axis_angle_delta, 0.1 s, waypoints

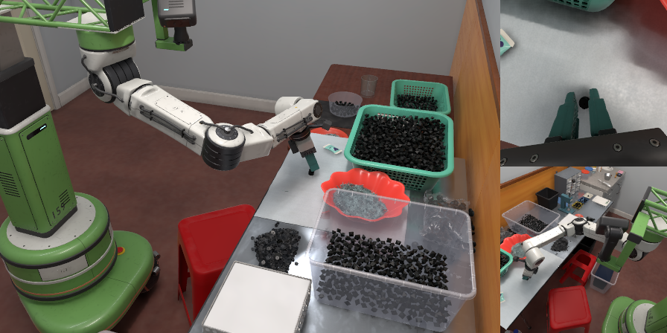R 838 268 761, 33 16 -93, 45 -89 1, 19. Camera 1076 -983 1606, -29 78 -56, 94 33 -2

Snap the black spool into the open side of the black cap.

position: -0.3 -0.1 -0.4; rotation: -0.45 0.88 0.16 17.7; gripper: 0.6
